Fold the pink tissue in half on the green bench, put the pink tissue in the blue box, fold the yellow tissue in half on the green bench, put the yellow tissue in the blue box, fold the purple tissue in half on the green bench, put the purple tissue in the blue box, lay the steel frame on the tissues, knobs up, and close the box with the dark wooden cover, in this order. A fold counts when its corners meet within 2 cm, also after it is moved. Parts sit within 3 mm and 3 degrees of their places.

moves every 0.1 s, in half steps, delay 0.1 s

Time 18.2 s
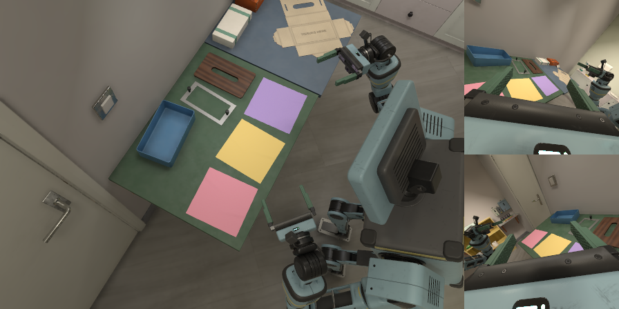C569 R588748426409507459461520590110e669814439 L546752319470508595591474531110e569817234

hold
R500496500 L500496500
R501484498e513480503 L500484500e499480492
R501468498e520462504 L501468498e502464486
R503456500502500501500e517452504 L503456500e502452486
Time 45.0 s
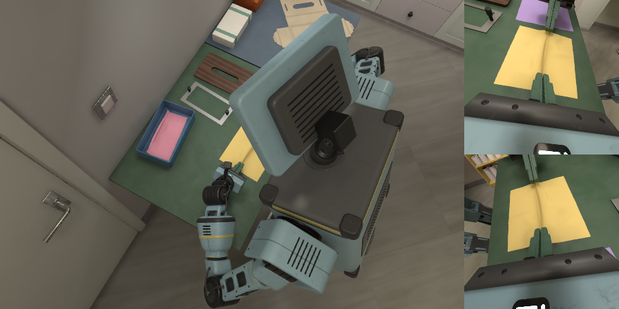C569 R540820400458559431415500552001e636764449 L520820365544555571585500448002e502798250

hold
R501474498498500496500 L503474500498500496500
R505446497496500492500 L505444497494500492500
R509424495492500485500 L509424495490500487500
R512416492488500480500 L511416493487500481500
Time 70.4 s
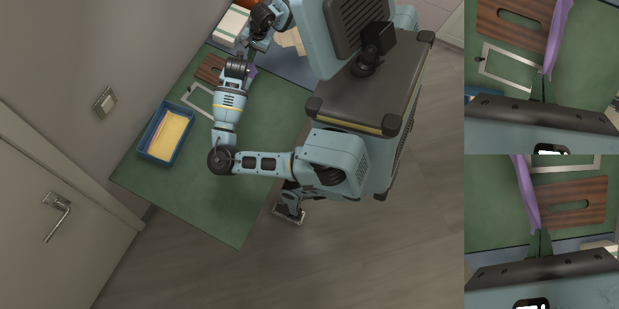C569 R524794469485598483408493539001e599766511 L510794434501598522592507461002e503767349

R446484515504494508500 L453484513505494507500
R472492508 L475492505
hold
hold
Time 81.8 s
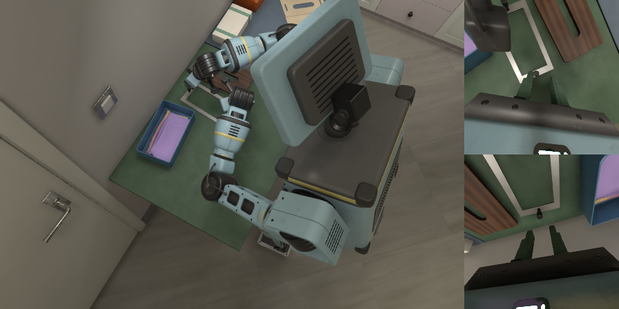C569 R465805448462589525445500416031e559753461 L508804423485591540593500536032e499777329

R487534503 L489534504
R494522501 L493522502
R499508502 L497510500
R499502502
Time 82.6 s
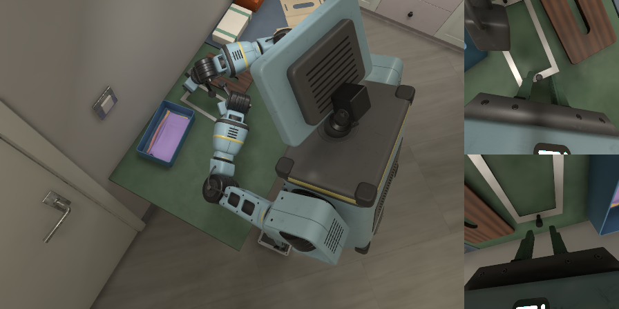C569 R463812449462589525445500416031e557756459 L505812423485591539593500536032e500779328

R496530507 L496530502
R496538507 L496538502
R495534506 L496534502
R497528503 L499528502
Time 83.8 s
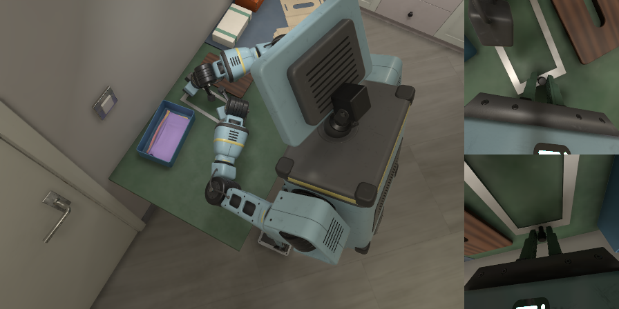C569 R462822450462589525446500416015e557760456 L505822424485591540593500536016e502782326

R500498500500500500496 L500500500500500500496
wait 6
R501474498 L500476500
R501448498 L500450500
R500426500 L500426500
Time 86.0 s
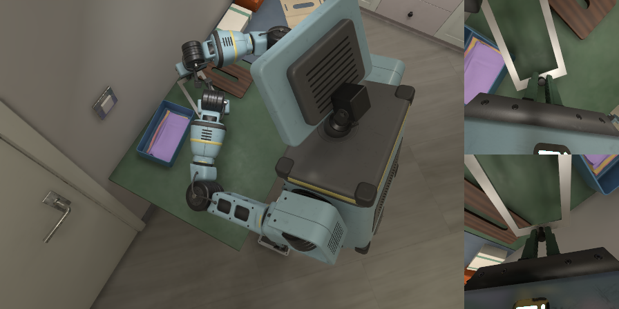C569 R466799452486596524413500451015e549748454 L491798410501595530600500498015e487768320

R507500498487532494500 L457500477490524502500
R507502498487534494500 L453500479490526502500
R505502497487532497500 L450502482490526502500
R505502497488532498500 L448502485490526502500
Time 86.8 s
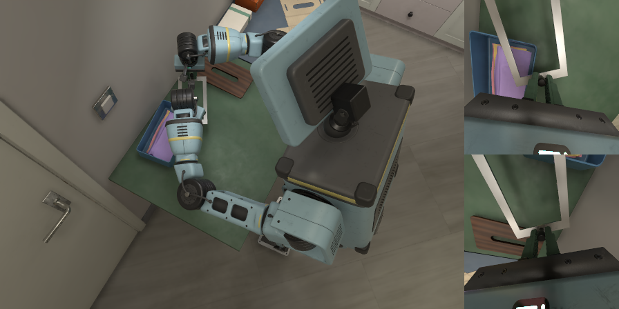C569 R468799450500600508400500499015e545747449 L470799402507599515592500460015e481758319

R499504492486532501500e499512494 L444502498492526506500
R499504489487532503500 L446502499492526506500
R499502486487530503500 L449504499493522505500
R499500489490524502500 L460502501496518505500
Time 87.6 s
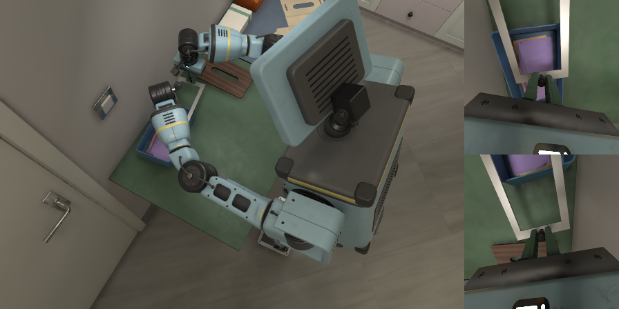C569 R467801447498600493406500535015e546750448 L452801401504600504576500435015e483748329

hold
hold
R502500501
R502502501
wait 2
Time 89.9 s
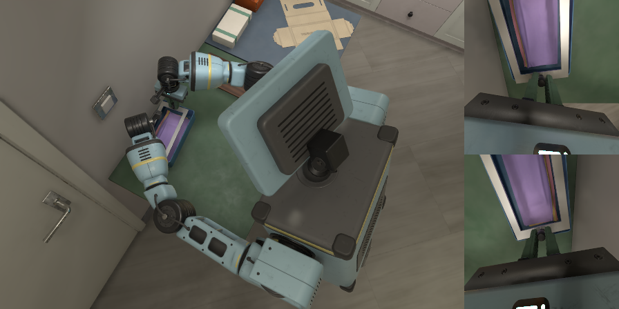C569 R452801418498600493406500535015e531750420 L437801372503600504576500435015e467748300

hold
hold
hold
hold
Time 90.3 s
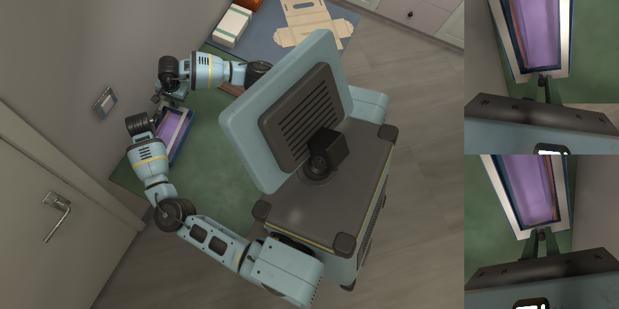C569 R452801418497600493406500535015e531751420 L437801373503600504576500435015e468748301

hold
R504518501500502500500 L499518504500504500500
R507540504500506500500 L499540507500506500500
R507560504 L501558506
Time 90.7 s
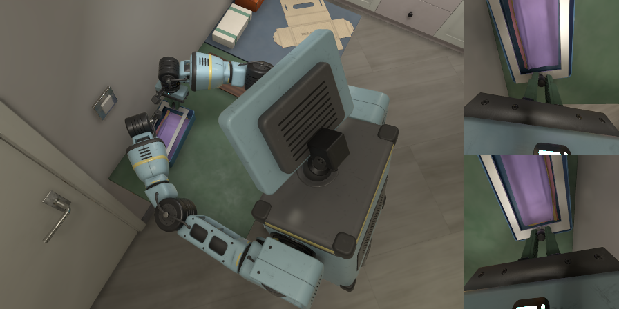C569 R453804418497600493407500536015e531751420 L437804373504600504575500434015e468748301

R502562501 L500562503
R501556498 L500558500
R500546500 L500548500
R500536500 L500536500
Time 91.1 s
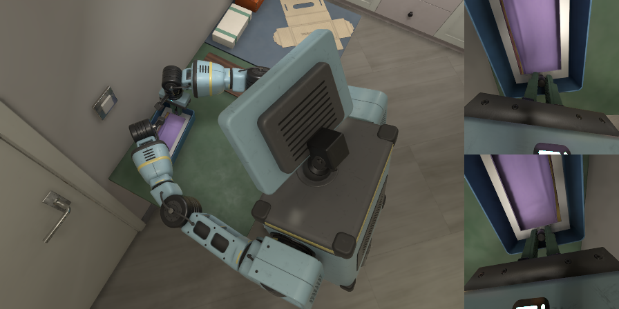C569 R453816419497600493407500538015e532756418 L437816374504600504574500433015e471753304

R501528498500500500510 L501528498500500500510
R500514500500500500507 L500514500500500500507
hold
hold
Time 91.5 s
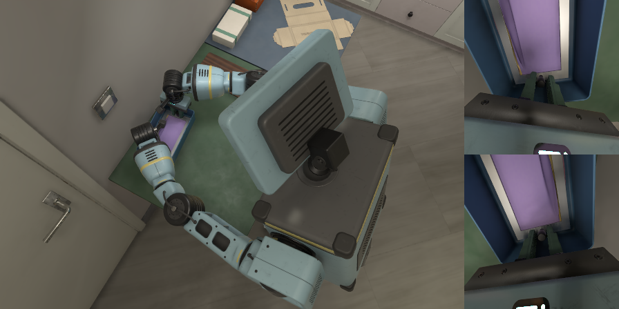C569 R453821419497600493407500538022e531758416 L437821374504600504574500433022e473755306

hold
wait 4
R500496500 L500496500
R500474500 L500476500
R500446500 L500450500
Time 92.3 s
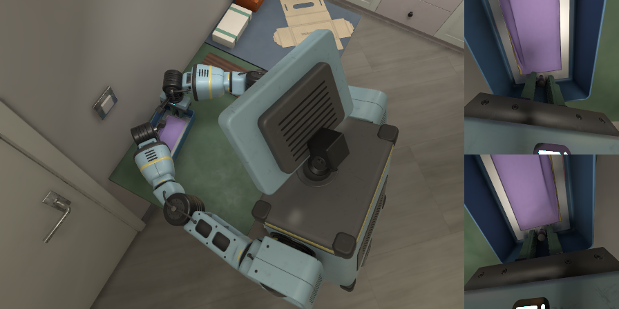C569 R453821419497600493407500538022e531758416 L437821374504600504574500433022e473755306

R502418501500502500500 L500422497
R507408504499506502505 L502408494503498500504
R517426514496514507500 L505424475510490498500
R526456522495524512508 L507452454517482496505
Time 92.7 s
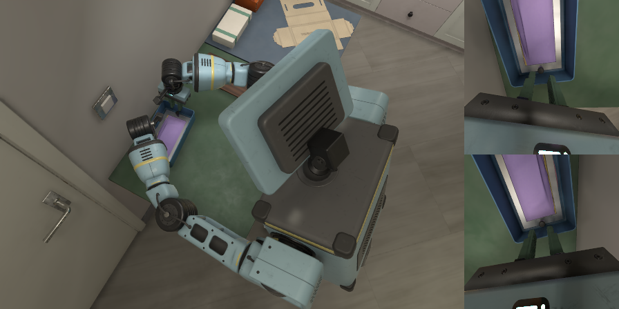C569 R454803419495600493409499540027e533753422 L437804373503600506575501434026e468750301

R531482526496530515500e558528549 L510480438521478494500e469542388
R529492527494532516504e562532541 L511492434525476492504
R531500531493534518500 L512500432525474492500
R531502531493534518504 L512500432525474492504
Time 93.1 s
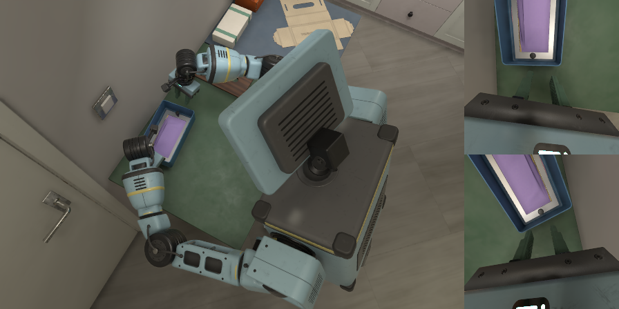C569 R460800425482598492420491560035e545757432 L439800360505597522585507448035e462757279

R531502528494532516500 L511500434525474492500
R531502528494532516503 L508500434525474492504
R528502529493534518500 L510500435525474492500
R528502529493534518504 L510502435525474492504
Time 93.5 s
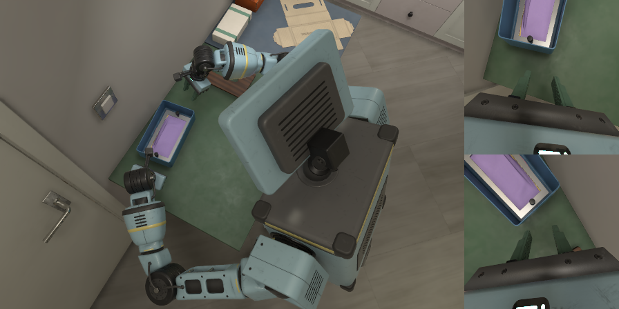C569 R467800432468595494439485578042e559762439 L441799345504591541594511468043e463764254

R528500529493532518500 L510500435525474492500
R530500530494532516504 L508500434526476493504
R530500530494534516500 L508500434526476493500
R528500529494534516504 L508500434525474492504
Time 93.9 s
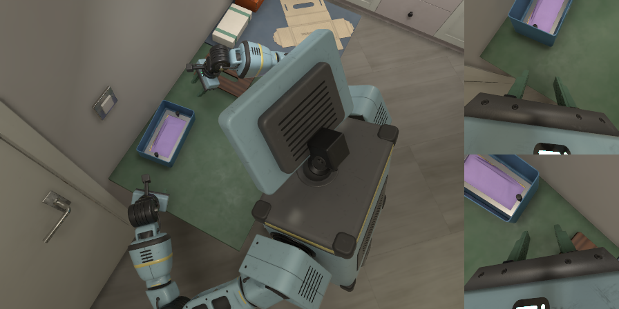C569 R473800438455589499463483591050e572766443 L443799331499582558599510488051e470768232

R528500529493532518500 L508498431525474492500
R530500530493532518503 L508498431525474495504
R531500531493534518500 L508498431525476495500
R531500531494534516504 L508498434524476494500
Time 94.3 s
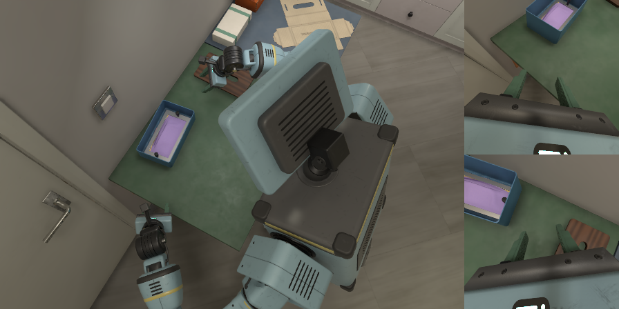C569 R479800444445583507489484598057e584768445 L445799317490570571599505510059e482765210

R531500531494532516500 L505498450518482494500
R531500531494532516504 L503500469511488496500
R533502533493534518500 L500500484506494499500
R533502533493534518506
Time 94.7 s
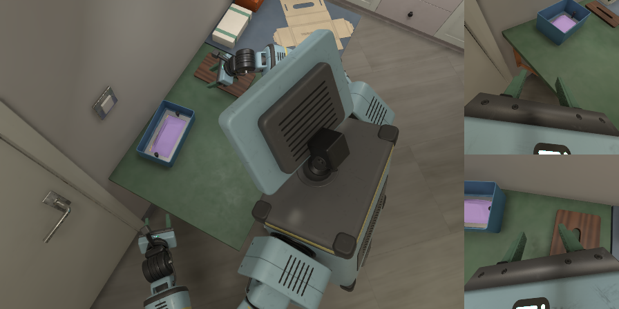C569 R486800451438576518515489598065e596769445 L446798307483562577598500522059e490755197

R534504534494534516500
R535510537494532516500
R526530535496528515500
R515556528495522512500
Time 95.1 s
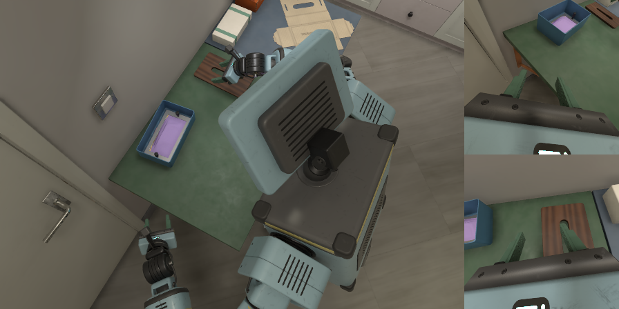C569 R494802459434569530539497592071e606770444 L446798307482562577598500522059e490754196

R505566519498514506500
R498558512500506503500
R495538503
R497520500
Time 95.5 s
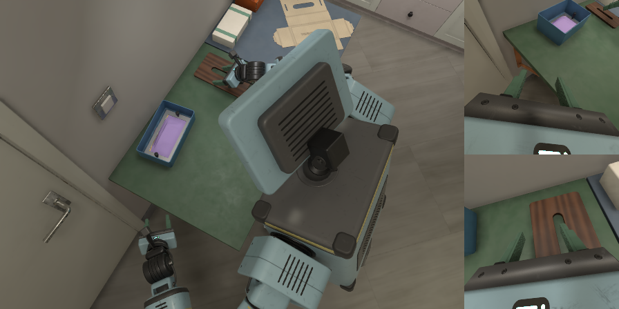C569 R494814462434567535547500588071e608776439 L446798307482562577598500522059e490754196

hold
hold
hold
R497516503
R496532505
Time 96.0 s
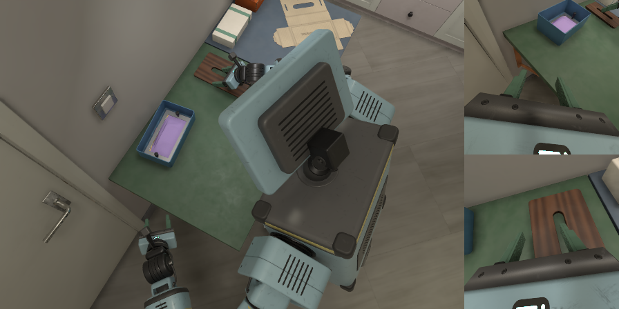C569 R494815462434567535547500588071e607777438 L446798307482562577598500522059e490754196

R499538502
R500530500
R500516500
R502506501500500500460
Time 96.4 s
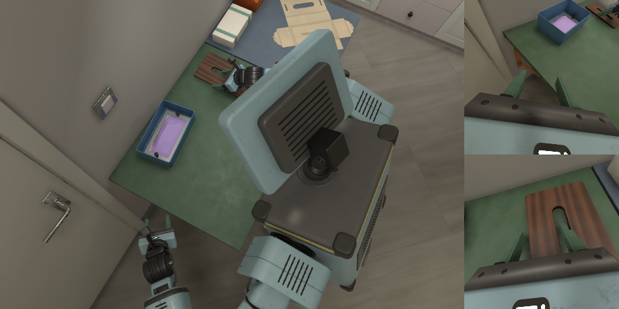C569 R494822463434567535547500588071e607780436 L446799307482562577598500522059e490754197

R500500500500500500460
R500500500500500500460
R500500500500500500490
R500500500500500500490
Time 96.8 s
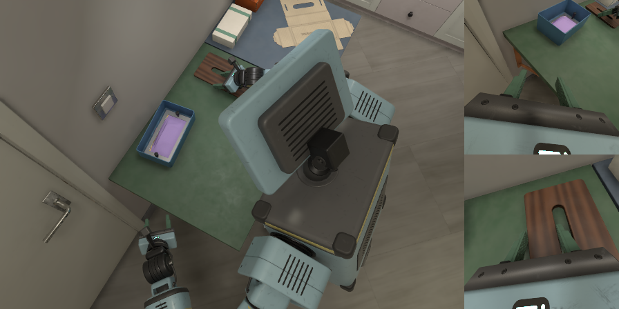C569 R494823463434567535547500588058e607780436 L446798307482562577598500522059e490754197

R500500500500500500490
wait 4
R503474497
R507446495
R508420496
R509414492500498500500 L501500498
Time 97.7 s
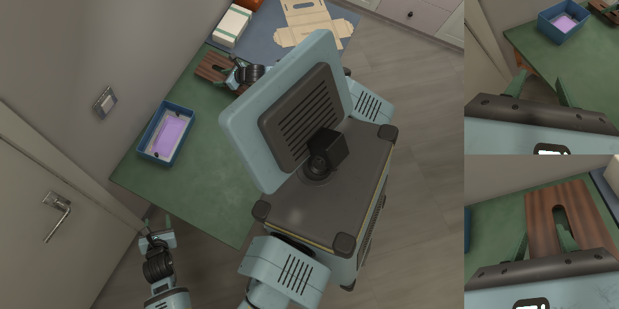C569 R495816462434567535547500588058e608778438 L446798307482562577598500522059e490754196

R505420478500490500500
R496436461501482498500
R486464444501472498500
R481488435502464501500
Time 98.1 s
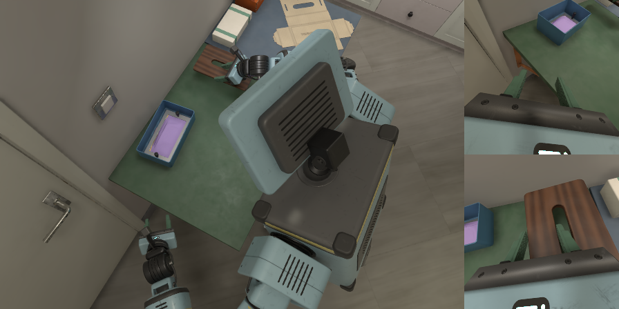C569 R495800456432567529539500592058e609771442 L446798307482562577598500522059e490754196

R480500431502462501500
R481498429500462500500
R481498429500462500500
R480498434500462500500e484492507
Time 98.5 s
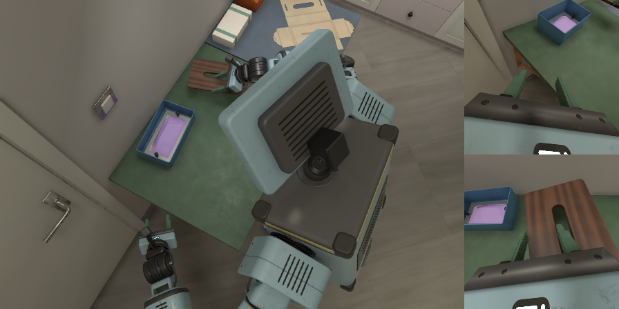C569 R490800441426567508511500599058e608770443 L446799307482562577598500522059e490754196

R479498435500462500500e476494506
R479498438500462500500e473500504
R476502438500462500500e466506500
R472500440500462500500e460508498
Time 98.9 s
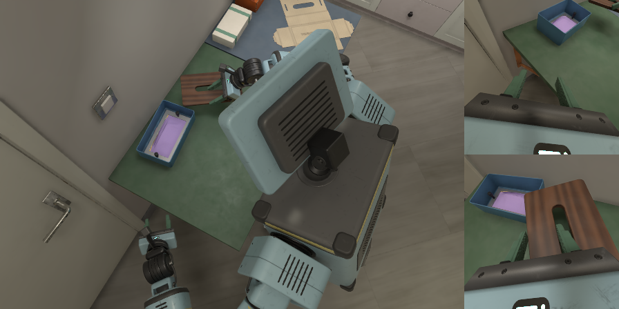C569 R486800427427567487483500599058e603769444 L446799307482562577598500522059e491754196

R471500442500462500500e454510496
R469502443502462501500e450512495
R465502445502462501500
R463502451500462500500
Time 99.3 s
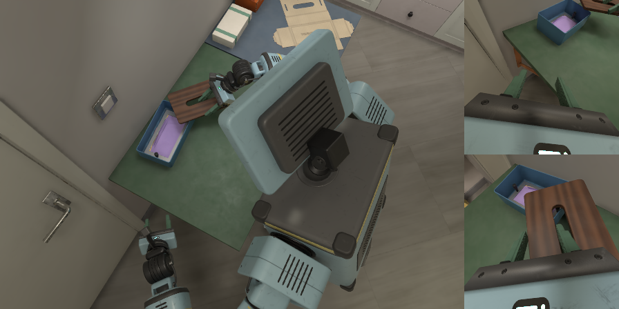C569 R479800415434567467455500590058e594771444 L446799307482562577598500522059e491754196

R460502454500464500500
R459504453502462501500
R456502456502462501500
R455504457500464500500
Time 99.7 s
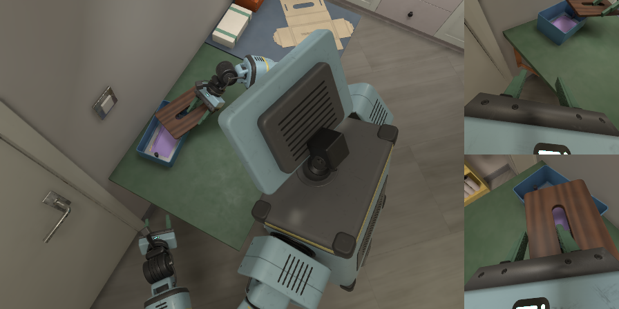C569 R471801404446567449432500573058e579774440 L446798307482562577598500522059e490754196

R452504460500464500500
R452504460502464501500
R451504462502462501500
R454504464502466501500
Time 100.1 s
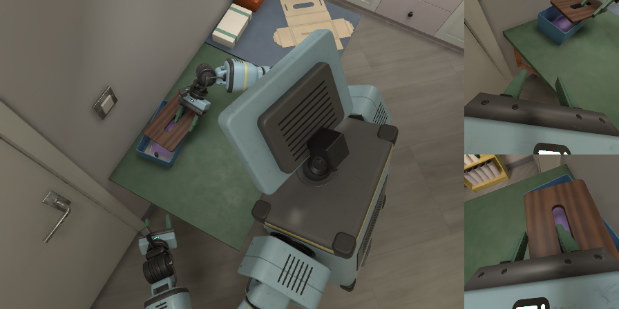C569 R460802395462567436414501552058e561773434 L446799307482562577598500522059e490754196

R465502473500474503500
R477502481500484503500
R489500491500492500500
R497498497
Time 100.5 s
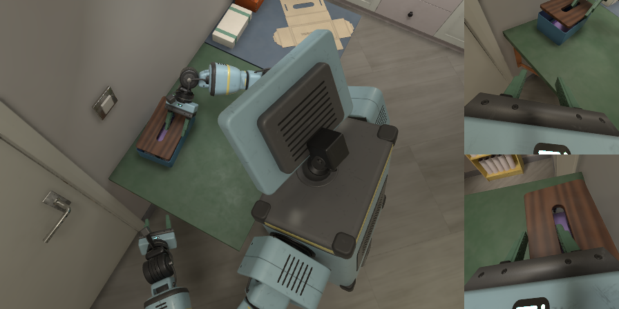C569 R454803390473567431407500536058e546769426 L446799307482562577598500522059e490754196

R499498502
hold
R500498500500500503500
hold
hold
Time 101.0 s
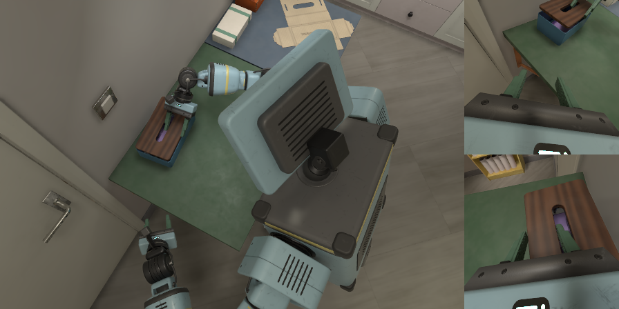C569 R453803390474567430407500535058e545769425 L446799307482562577598500522059e490754196

R499510502
R498518499
R500520497
R500514500
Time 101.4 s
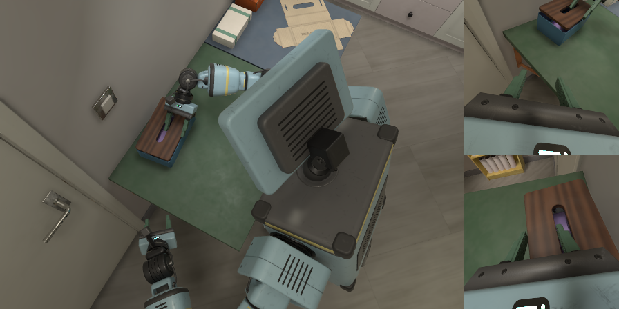C569 R453805390474567430406500535058e545769425 L446799307482562577598500522059e490754196

R500512500
R500510500
R500508500
hold
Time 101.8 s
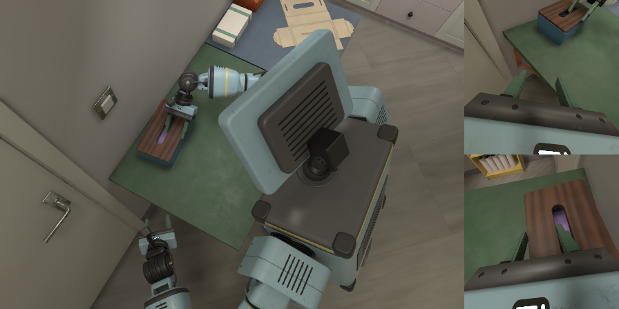C569 R453807389474567430406500535058e545770424 L446798307482562577598500522059e490754196

hold
R500506500501500498514
hold
hold
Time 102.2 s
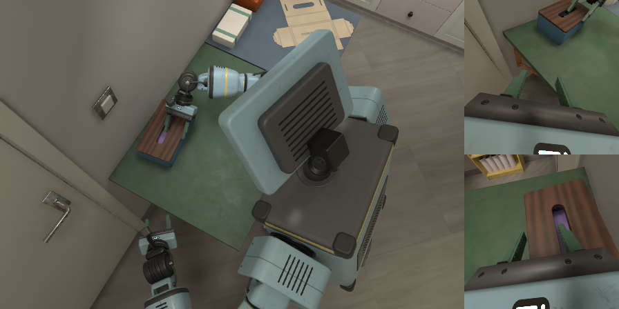C569 R453808389474567430406501535071e545770424 L446799307482562577598500522059e490754196

hold
R502488501
R502466501
R517450504
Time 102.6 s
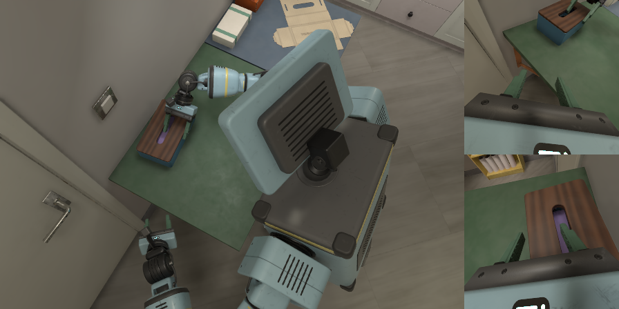C569 R453807390474567430407501536072e545770424 L446799307482562577598500522059e490754196

R549452507
R578462513
R597472515
R607476516500500500500
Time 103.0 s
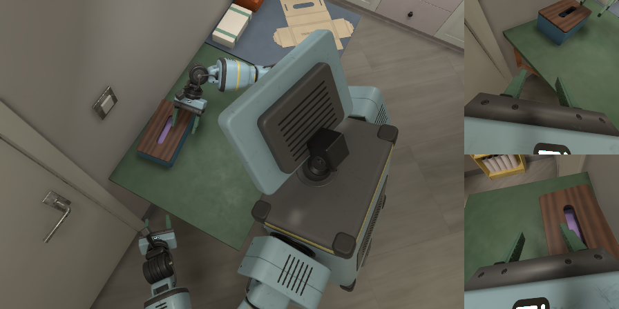C569 R465797392474567431407500536072e554770432 L446799307482562577598500522059e490754196

R609478516
R597480515
R573486512
R545492506
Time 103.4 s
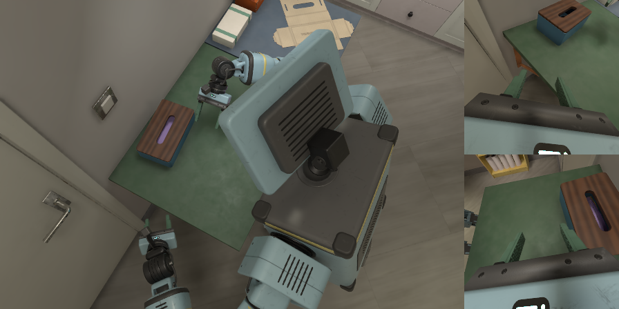C569 R486793395473567431407500536072e575770442 L446798307482562577598500522059e490754196

hold
R503500500
hold
hold
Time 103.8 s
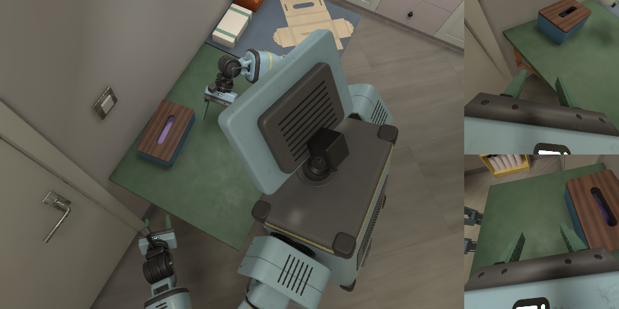C569 R490792395473567431407500536072e580769443 L446799307482562577598500522059e490754196

hold
hold
hold
hold
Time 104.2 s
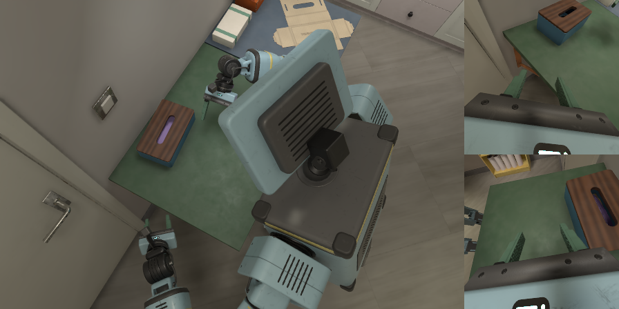C569 R490792395474567431407500536072e580769443 L446799307482562577598500522059e490754196

hold
hold
hold
hold
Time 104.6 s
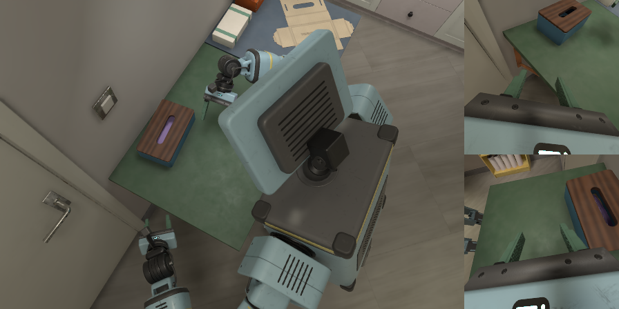C569 R490792395474567431407500536072e580769443 L446799307482562577598500522059e490754196

done
